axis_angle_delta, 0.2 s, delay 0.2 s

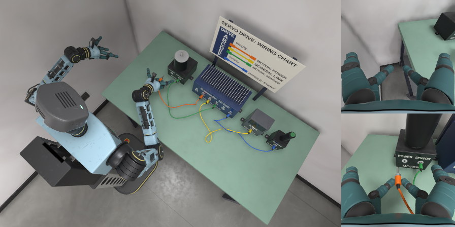R 532 16 112, 83 14 -54, 17 -99 0, 112, tips 19 -86 120, 19 73 126, -19 13 131, -19 -14 132. L 473 368 144, 83 -17 -53, -20 -98 0, 112, tips 19 86 120, 19 -86 120, -19 -18 131, -19 18 131. Base. Camera 128 -391 1187, 24 20 -95, 63 -78 0

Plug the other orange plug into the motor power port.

right position: 2.4 -0.9 -4.0; rotation: 0.09 -0.85 -0.52 16.2; thumb: 0.0 0.1 0.1; index: 0.0 0.0 0.0; middle: 0.0 -1.5 -0.6; ring: 0.0 1.5 -0.6
left position: 0.0 0.0 0.0; rotation: 0.89 -0.39 -0.22 0.1; thumb: 0.0 -0.1 0.1; middle: 0.0 0.0 0.0; ring: 0.0 0.1 0.0
